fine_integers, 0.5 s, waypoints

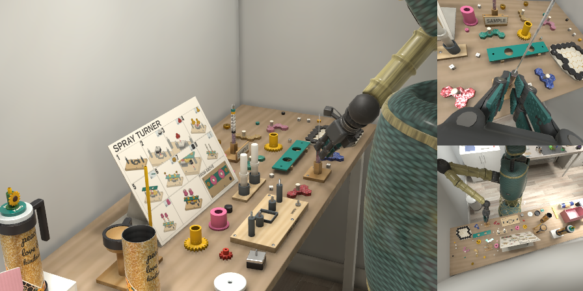R 611 -190 104, 64 2 -77, -1 -100 -3, 12. Base. Camera -673 1050 926, 76 -50 -41, -56 -83 -3
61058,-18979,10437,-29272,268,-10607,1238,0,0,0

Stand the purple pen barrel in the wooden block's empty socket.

61017,-18965,8485,-29274,268,-10607,38,-13,0,-4
